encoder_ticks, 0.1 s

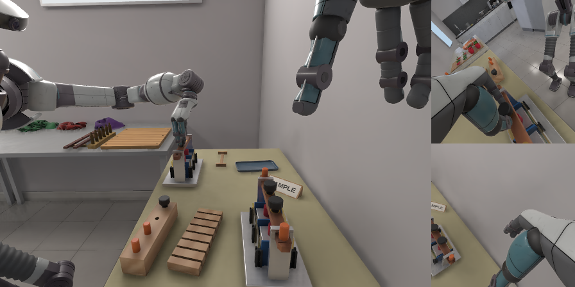R joints 23 110 19 91 105 -64 8, 680 -612 430, 0 0 -100, 100 0 0, 119, tips 21 -14 152, 30 130 154, 6 130 155. L joints 106 44 -70 100 116 -87 -65, 645 105 172, 0 0 -100, 52 85 0, 16, tips 22 -33 153, 23 -83 155, 9 -55 79. Torso joints 405. Base. Camera 446 -784 461, 35 88 -32, 93 -37 -2
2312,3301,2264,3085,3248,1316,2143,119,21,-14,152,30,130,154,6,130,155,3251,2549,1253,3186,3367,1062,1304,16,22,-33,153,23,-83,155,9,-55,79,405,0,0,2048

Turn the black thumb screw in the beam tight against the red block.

2313,3300,2264,3087,3247,1316,2144,119,21,-14,152,30,130,154,6,130,155,3253,2569,1245,3210,3351,1111,1370,16,22,-33,153,23,-83,155,9,-55,79,406,0,0,2048
